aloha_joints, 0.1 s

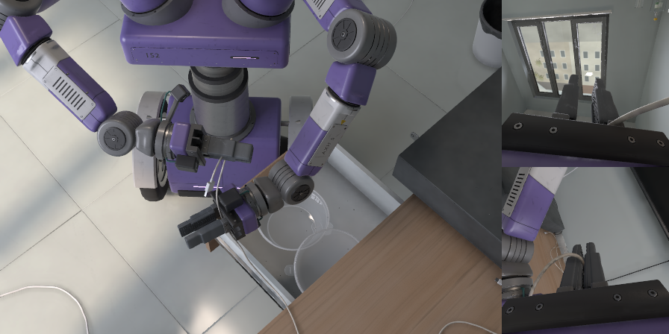R joints 21 57 43 97 65 38 -33, 519 121 411, 14 99 0, 26 -4 96, 6. L joints 25 66 20 90 -87 -50 -1, 610 16 259, 54 -84 0, 82 53 23, 22. Torso joints 172. Camera 1111 191 1410, -49 -5 -87, -6 100 -3
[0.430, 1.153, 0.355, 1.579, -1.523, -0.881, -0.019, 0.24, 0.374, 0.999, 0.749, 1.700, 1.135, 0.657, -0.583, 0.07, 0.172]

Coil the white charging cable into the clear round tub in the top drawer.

[0.427, 1.154, 0.351, 1.564, -1.541, -0.886, -0.009, 0.24, 0.337, 0.973, 0.686, 1.710, 1.216, 0.703, -0.153, 0.00, 0.172]
